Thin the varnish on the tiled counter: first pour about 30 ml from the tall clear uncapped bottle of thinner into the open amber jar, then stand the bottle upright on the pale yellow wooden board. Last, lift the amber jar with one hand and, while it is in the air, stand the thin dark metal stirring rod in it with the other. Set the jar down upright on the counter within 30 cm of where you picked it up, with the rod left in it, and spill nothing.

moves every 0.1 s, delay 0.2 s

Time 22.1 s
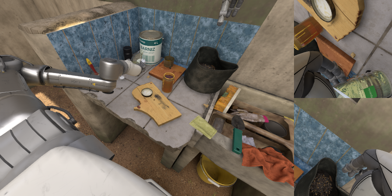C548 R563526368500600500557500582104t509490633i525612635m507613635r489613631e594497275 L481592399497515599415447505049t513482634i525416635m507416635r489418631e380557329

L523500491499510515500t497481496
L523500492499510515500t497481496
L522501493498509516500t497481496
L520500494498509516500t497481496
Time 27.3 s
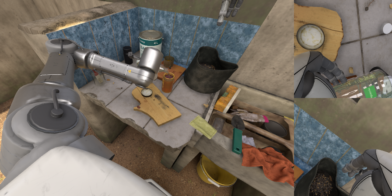C548 R563526368500600500557500582104t509490633i525612635m507613635r489613631e594497275 L504590392515517597507402516048t513481634i524416636m506416635r489417632e417555358

Lt502477495
Lt502477495
Lt502477495
Lt502477495
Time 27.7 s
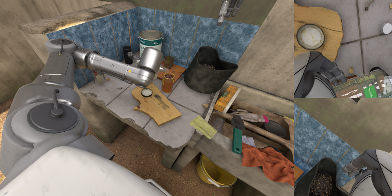C548 R563526368500600500557500582104t509490633i525612635m507613635r489613631e594497275 L504590392515517597507402516048t513481634i524416636m506416635r489417632e417555358

Lt502477495
Lt502477495
Lt502477495
Lt502477495
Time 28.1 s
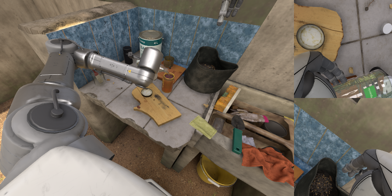C548 R563526368500600500557500582104t509490633i525612635m507613635r489613631e594497275 L504590392515517597507402516048t513481634i524416636m506416635r489417632e417555358

Lt502477495
Lt502477495
Lt502477495
L500499498500500499500t502477495
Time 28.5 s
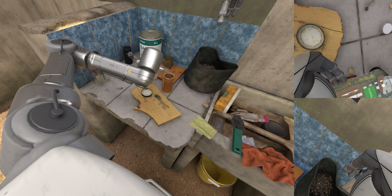C548 R563526368500600500557500582104t509490633i525612635m507613635r489613631e594497275 L504590392515517597507402516048t513481634i524416636m506416635r489417632e417555358

Lt502477495
L500498498500500500500t502477495
Lt502477495
Lt502477495
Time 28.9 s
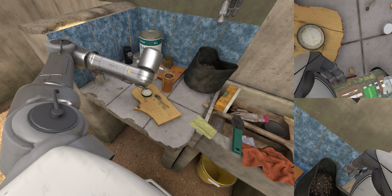C548 R563526368500600500557500582104t509490633i525612635m507613635r489613631e594497275 L504590392515517597506402516048t513481634i524416636m506416635r489417632e417555357

Lt502477495
Lt502477495
Lt502477495
Lt502477495
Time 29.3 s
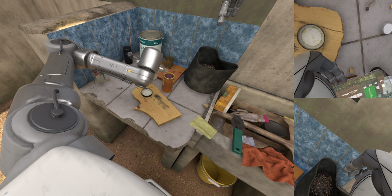C548 R563526368500600500557500582104t509490633i525612635m507613635r489613631e594497275 L504590392515517597506402517048t513481634i524416636m506416635r489417632e417555357

Lt502477495
Lt502477495
Lt502477495
L500499499t502477495
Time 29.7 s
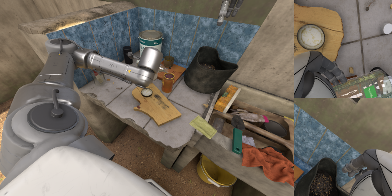C548 R563526368500600500557500582104t509490633i525612635m507613635r489613631e594497275 L504590392515517597506402517048t513481634i524416636m506416635r489417632e417555357

Lt502477495
Lt502477495
Lt502477495
Lt502477495
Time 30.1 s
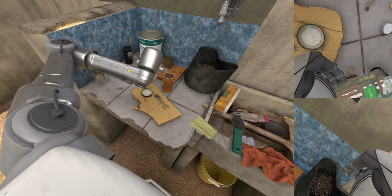C548 R563526368500600500557500582104t509490633i525612635m507613635r489613631e594497275 L504590392515517597506402517048t513481634i524416636m506416635r489417632e417555357

Lt502477495
Lt502477495
Lt502477495
Lt502477495
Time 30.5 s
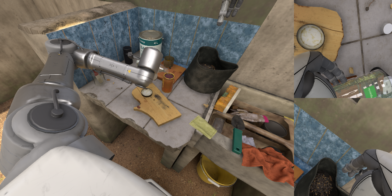C548 R563526368500600500557500582104t509490633i525612635m507613635r489613631e594497275 L504590392515517597506402517048t513481634i524416636m506416635r489417632e417555357

Lt502477495
Lt502477495
Lt502477495
Lt502477495
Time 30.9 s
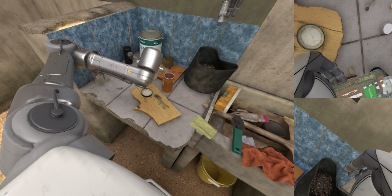C548 R563526368500600500557500582104t509490633i525612635m507613635r489613631e594497275 L504590392515517597506402517048t513481634i524416636m506416635r489417632e417555357

Lt502477495
Lt502477495
Lt502477495
Lt502477495
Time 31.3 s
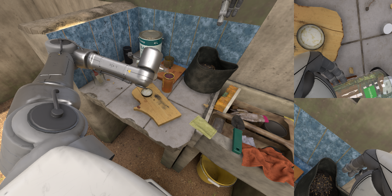C548 R563526368500600500557500582104t509490633i525612635m507613635r489613631e594497275 L504590392515517597506402517048t513481634i524416636m506416635r489417632e417555357

Lt502477495
Lt502477495
Lt502477495
Lt502477495
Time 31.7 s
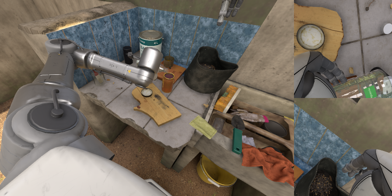C548 R563526368500600500557500582104t509490633i525612635m507613635r489613631e594497275 L504590392515517597506402517048t513481634i524416636m506416635r489417632e417555357

Lt502477495
Lt502477495
L500501498497500496500t502477495
L500505498493500491500t502477495
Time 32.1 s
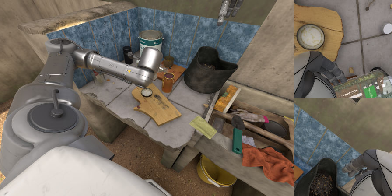C548 R563526368500600500557500582104t509490633i525612635m507613635r489613631e594497275 L504590392515517597506402517048t513481634i524416636m506416635r489417632e417555357

L500506498491500488500t502477495
L500506498492500488500t502477495
L501503498494500491500t502477495
Lt502477495
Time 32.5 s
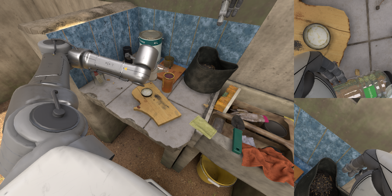C548 R563526368500600500557500582104t509490633i525612635m507613635r489613631e594497275 L504592392517524596496403525048t513481634i524416636m506416635r489417632e413555355

Lt502477495
Lt502477495
Lt502477495
Lt502477495
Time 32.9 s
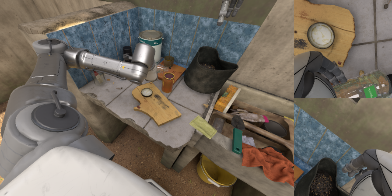C548 R563526368500600500557500582104t509490633i525612635m507613635r489613631e594497275 L504594392519527594488405530048t513481634i524416636m506416635r489417632e410554354

Lt502477495
Lt502477495
Lt502477495
Lt502477495
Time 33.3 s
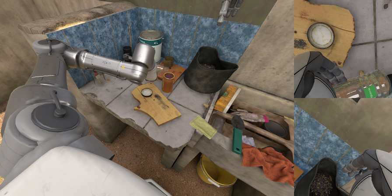C548 R563526368500600500557500582104t509490633i525612635m507613635r489613631e594497275 L504594392519527594488405530048t513481634i524416636m506416635r489417632e410554354

Lt502477495
Lt502477495
Lt502477495
Lt502477495
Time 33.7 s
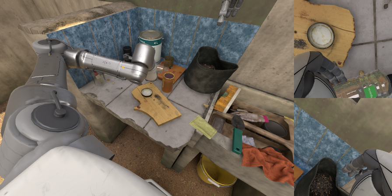C548 R563526368500600500557500582104t509490633i525612635m507613635r489613631e594497275 L504594392519527594488405530048t513481634i524416636m506416635r489417632e410554354

Lt502477495
Lt502477495
Lt502477495
Lt502477495
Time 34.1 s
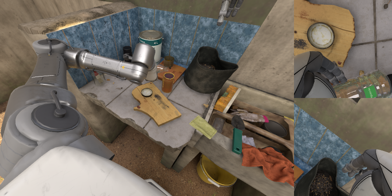C548 R563526368500600500557500582104t509490633i525612635m507613635r489613631e594497275 L504594392519527594488405530048t513481634i524416636m506416635r489417632e410554354

Lt502477495
Lt502477495
Lt502477495
Lt502477495
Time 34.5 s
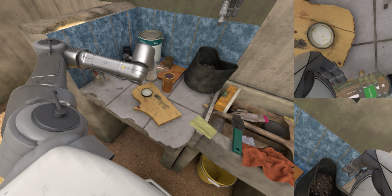C548 R563526368500600500557500582104t509490633i525612635m507613635r489613631e594497275 L504594392519527594488405530048t513481634i524416636m506416635r489417632e410554354

Lt502477495
Lt502477495
Lt502477495
Lt502477495
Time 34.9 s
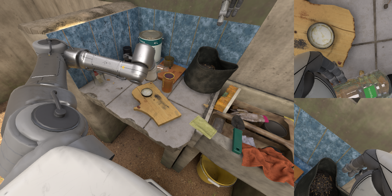C548 R563526368500600500557500582104t509490633i525612635m507613635r489613631e594497275 L504594392519527594488405530048t513481634i524416636m506416635r489417632e410554354

Lt502477495
Lt502477495
Lt502477495
Lt502477495
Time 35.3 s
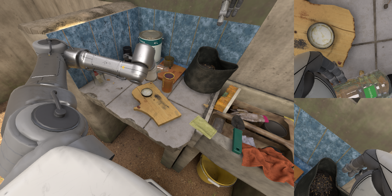C548 R563526368500600500557500582104t509490633i525612635m507613635r489613631e594497275 L504594392519527594488405530048t513481634i524416636m506416635r489417632e410554354

Lt502477495
Lt502477495
Lt502477495
Lt502477495
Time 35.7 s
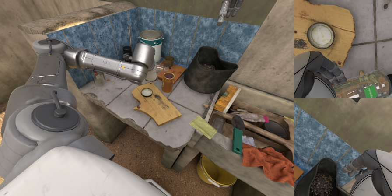C548 R563526368500600500557500582104t509490633i525612635m507613635r489613631e594497275 L504594392519527594488405530048t513481634i524416636m506416635r489417632e410554354

Lt502477495
Lt502477495
Lt502477495
Lt502477495
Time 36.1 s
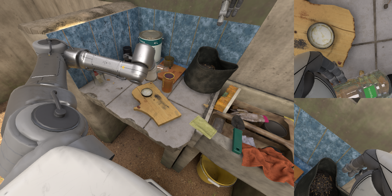C548 R563526368500600500557500582104t509490633i525612635m507613635r489613631e594497275 L504594392519527594488405530048t513481634i524416636m506416635r489417632e410554354

Lt502477495
Lt502477495
Lt502477495
Lt502477495
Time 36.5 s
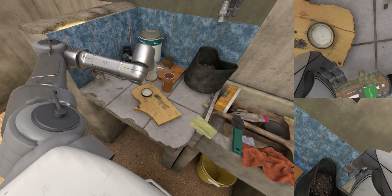C548 R563526368500600500557500582104t509490633i525612635m507613635r489613631e594497275 L504594392519527594488405530048t513481634i524416636m506416635r489417632e410554354

Lt502477495
Lt502477495
Lt502477495
Lt502477495
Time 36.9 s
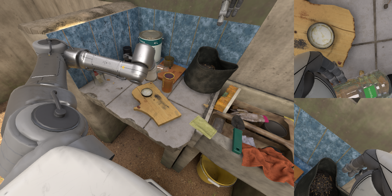C548 R563526368500600500557500582104t509490633i525612635m507613635r489613631e594497275 L504594392519527594488405530048t513481634i524416636m506416635r489417632e410554354

Lt502477495
Lt502477495
Lt502477495
Lt502477495
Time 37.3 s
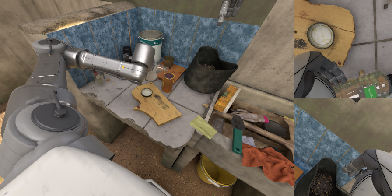C548 R563526368500600500557500582104t509490633i525612635m507613635r489613631e594497275 L504594392519527594488405530048t513481634i524416636m506416635r489417632e410554354

Lt502477495
Lt502477495
Lt502477495
Lt502477495
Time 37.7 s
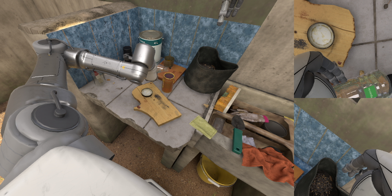C548 R563526368500600500557500582104t509490633i525612635m507613635r489613631e594497275 L504594392519527594488405530048t513481634i524416636m506416635r489417632e410554354

Lt502477495
Lt502477495
Lt502477495
Lt502477495
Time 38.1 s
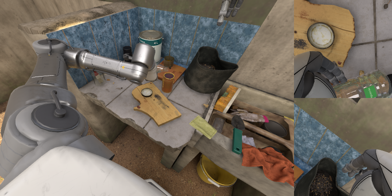C548 R563526368500600500557500582104t509490633i525612635m507613635r489613631e594497275 L504594392519527594488405530048t513481634i524416636m506416635r489417632e410554354

Lt502477495
L500498499502500502500t502477495
L499498499504500505500t502477495
L500497499505500507500t502477495
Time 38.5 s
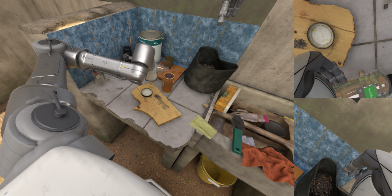C548 R563526368500600500557500582104t509490633i525612635m507613635r489613631e594497275 L504594392519527594488405530048t513481634i524416636m506416635r489417632e410554354

L500495498506500508500t502477495
L500494498506500508500t502477495
L500494498505500507500t502477495
L501494498505500506500t502477495
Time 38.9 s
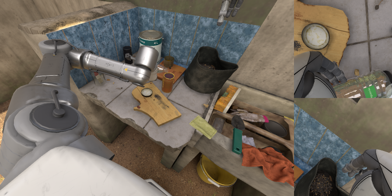C548 R563526368500600500557500582104t509490633i525612635m507613635r489613631e594497275 L504593392516522596498403523048t513481634i524416636m506416635r489417632e413555356

L501494498504500505500t502477495
L501496498503500503500t502477495
L500496499t502477495
L500497498501499501500t502477495
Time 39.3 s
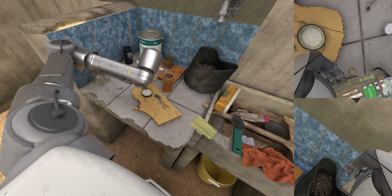C548 R563526368500600500557500582104t509490633i525612635m507613635r489613631e594497275 L504591392515517597506402517048t513481634i524416636m506416635r489417632e417556357

Lt502477495
Lt502477495
Lt502477495
Lt502477495
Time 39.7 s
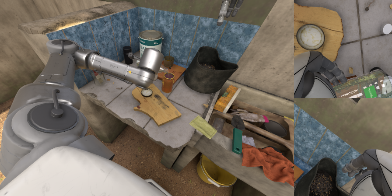C548 R563526368500600500557500582104t509490633i525612635m507613635r489613631e594497275 L504590392514517598507401516048t513481634i524416636m506416635r489417632e418556358

Lt502477495
Lt502477495
Lt502477495
L500502499497500496500t502477495
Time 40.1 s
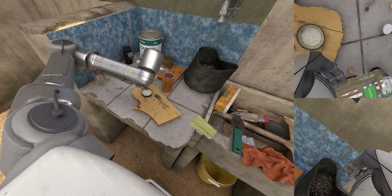C548 R563526368500600500557500582104t509490633i525612635m507613635r489613631e594497275 L504590392514517598507401516048t513481634i524416636m506416635r489417632e418556358

L500506499493500491500t502477495
L499507499491500488500t502477495
L500506498491501487500t502477495
L500503498494501491500t502477495
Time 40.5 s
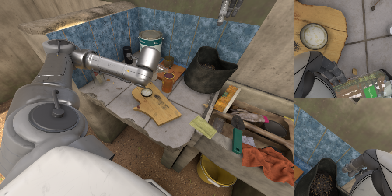C548 R563526368500600500557500582104t509490633i525612635m507613635r489613631e594497275 L504593392515522596499403522048t513481634i524416636m506416635r489417632e415556357

L500500498497500496500t502477495
L501499498499500499500t502477495
L501498499t502477495
Lt502477495
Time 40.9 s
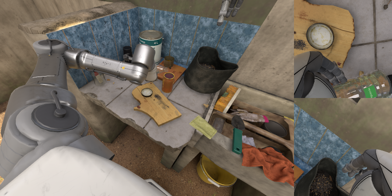C548 R563526368500600500557500582104t509490633i525612635m507613635r489613631e594497275 L504594392518527594488405530048t513481634i524416636m506416635r489417632e410555354

Lt502477495
Lt502477495
Lt502477495
Lt502477495
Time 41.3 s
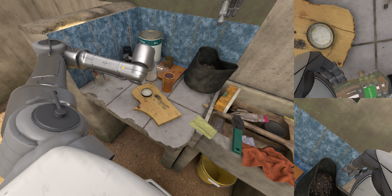C548 R563526368500600500557500582104t509490633i525612635m507613635r489613631e594497275 L504594392519528594488405530048t513481634i524416636m506416635r489417632e410554354

Lt502477495
Lt502477495
Lt502477495
Lt502477495
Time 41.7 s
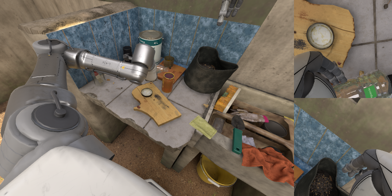C548 R563526368500600500557500582104t509490633i525612635m507613635r489613631e594497275 L504594392519528594488405530048t513481634i524416636m506416635r489417632e410554354

Lt502477495
Lt502477495
Lt502477495
Lt502477495
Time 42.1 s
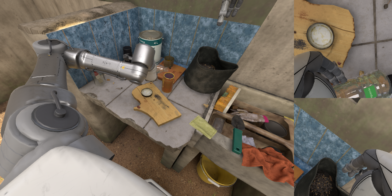C548 R563526368500600500557500582104t509490633i525612635m507613635r489613631e594497275 L504594392519528594488405530048t513481634i524416636m506416635r489417632e410554354

Lt502477495
Lt502477495
Lt502477495
Lt502477495
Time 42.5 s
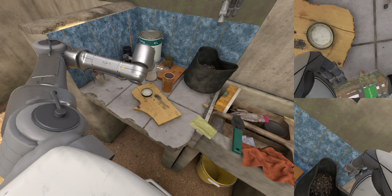C548 R563526368500600500557500582104t509490633i525612635m507613635r489613631e594497275 L504594392519528594488405530048t513481634i524416636m506416635r489417632e410554354

Lt502477495
Lt502477495
Lt502477495
Lt502477495
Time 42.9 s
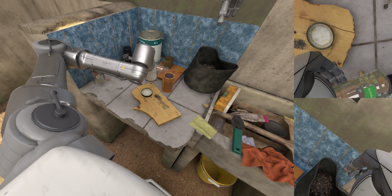C548 R563526368500600500557500582104t509490633i525612635m507613635r489613631e594497275 L504594392519528594488405530048t513481634i524416636m506416635r489417632e410554354

L500498498500500500500t502477495
L499498499498500498500t502477495
L499498500496501496500t502477495
L497497501493501494500t502477495
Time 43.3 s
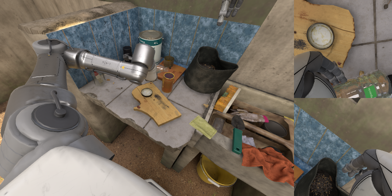C548 R563526368500600500557500582104t509490633i525612635m507613635r489613631e594497275 L504594392519528594488405530048t513481634i524416636m506416635r489417632e410554354

L496495501490501492500t502477495
L496494500488502490500t502477495
L496494497487503489500t502477495
L496493494487503488500t502477495
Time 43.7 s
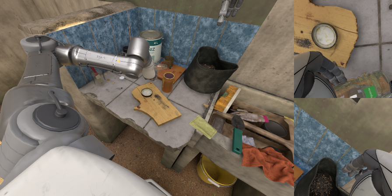C548 R563526368500600500557500582104t509490633i525612635m507613635r489613631e594497275 L503594393523537590479412542048t513481634i524416636m506416635r489417632e405550351

L497491490486503489500t502477495
L498490486486504489500t502477495
L499490483486505489500t502477495
L499490481486505489500t502477495
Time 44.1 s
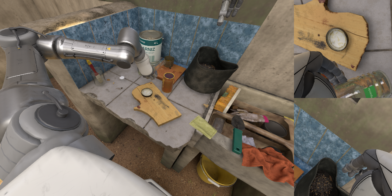C548 R563526368500600500557500582104t509490633i525612635m507613635r489613631e594497275 L502592390534549580468426559048t513481634i524416636m506416635r489417632e396542345

L499490478487505489500t502477495
L500491476487505489500t502477495
L502492473487505488500t502477495
L504493471487506488500t502477495
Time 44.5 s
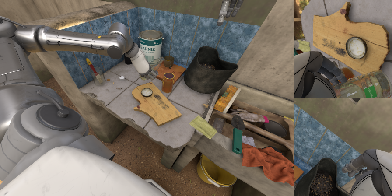C548 R563526368500600500557500582104t509490633i525612635m507613635r489613631e594497275 L502589381548557567462445574048t513481634i525416636m506416635r489417632e390534339

L504494469487506488500t502477495
L505495468487507488500t502477495
L506497466488507488500t502477495
L507498464488507487500t502477495
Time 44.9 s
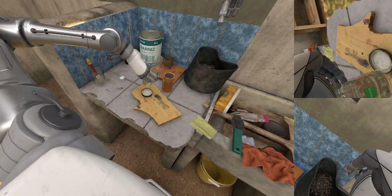C548 R563526368500600500557500582104t509490633i525612635m507613635r489613631e594497275 L504586369562558552460467585048t513481634i525416636m506416635r489417632e386528333

L506501464488507487500t502477495
L506505466489507488500t502477495
L506510471492506490500t502477495
L505515478494505492500t502477495
